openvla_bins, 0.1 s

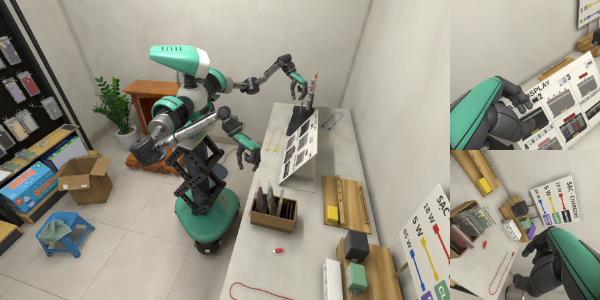R 87 66 881, -7 97 22, 96 12 -24, 19, tips 15 23 124, 15 71 126, 6 43 74, -10 40 66, -21 39 59. L 401 -291 1285, -5 94 33, -85 -21 48, 14, tips 15 -32 124, 24 -61 125, 7 -62 125, -10 -40 66, -22 -39 60. Base. Camera 1828, -5 -77 -63

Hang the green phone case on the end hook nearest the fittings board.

128 128 128 128 128 128 52 128 128 128 128 128 128 128 128 128 128 128 128 128 128 128 128 128 128 128 128 128 38 128 128 128 128 128 128 128 128 128 128 128 128 128 128 128 119 114 116
